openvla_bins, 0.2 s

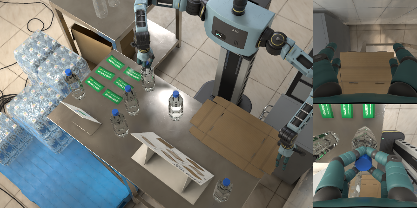R -55 -221 1916, 6 47 88, 60 -72 34, 0, tips 21 -3 127, 19 7 129, -19 4 129, -19 -9 130. L 673 276 1804, 26 58 77, -62 71 -33, 110, tips 19 63 131, 19 -63 131, -19 -63 131, -19 63 131. Base. Camera 1840, -5 -47 -88

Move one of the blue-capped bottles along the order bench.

128 128 128 128 128 128 0 128 128 128 128 128 128 128 128 128 128 128 128 128 128 128 128 128 128 251 128 128 128 128 128 128 128 128 128 128 128 128 128 128 128
